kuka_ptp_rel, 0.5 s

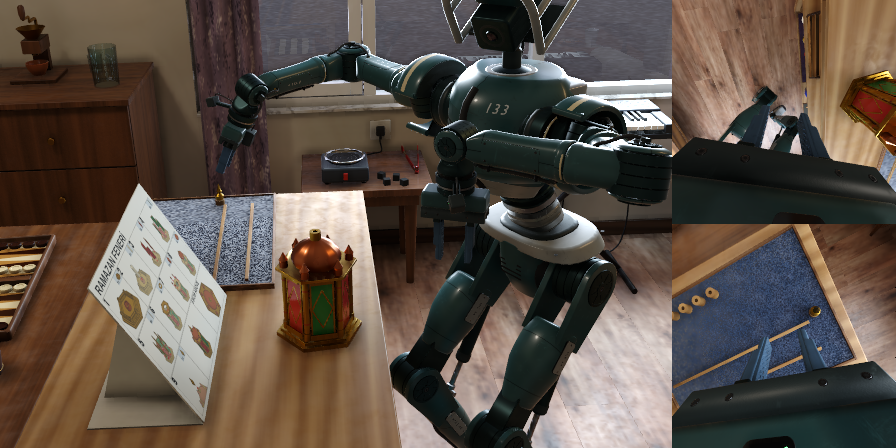R joints 69 96 -71 102 -108 73 -126, 402 -585 147, 29 -29 -91, -70 -72 0, 38. L joints 112 55 -101 129 -75 88 -71, 338 192 197, 0 0 -100, 60 -80 0, 40. Torso joints 344. Base. Camera 1232 1194 880, -49 -76 -42, -83 56 -3

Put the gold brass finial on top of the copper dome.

R: PTP_REL {A1 -5.52, A2 -0.85, A3 -4.52, A4 -13.65, A5 1.64, A6 -11.35, A7 -3.13}
L: PTP_REL {A1 -0.01, A2 0.05, A3 0.00, A4 0.02, A5 -0.01, A6 -0.01, A7 -0.03}
